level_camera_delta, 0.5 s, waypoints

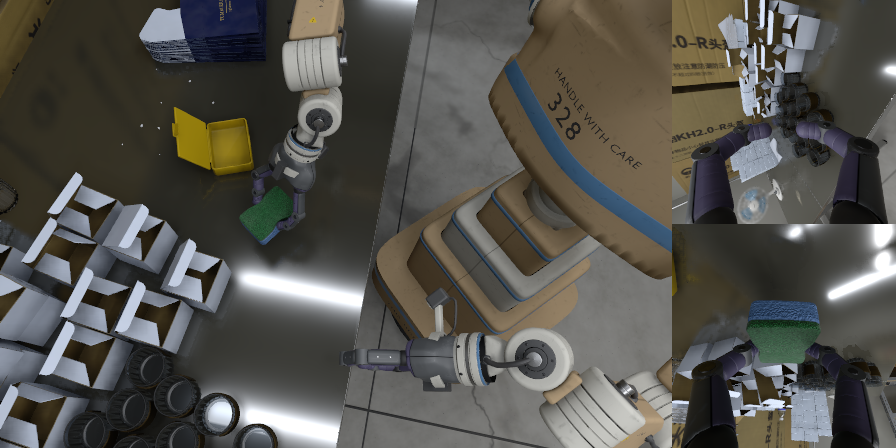R -103 824 350, -39 84 -37, 69 1 -72, 50, tips 0 -35 146, 0 31 147. L 31 668 70, -86 50 3, 50 86 2, 25, tips 0 21 130, 0 -21 131. Camera 932, 2 93 37, 100 -2 0

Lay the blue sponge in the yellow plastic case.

R440489616502432498485t500504500i500496499 L500500500500500500499t500501500i500499500
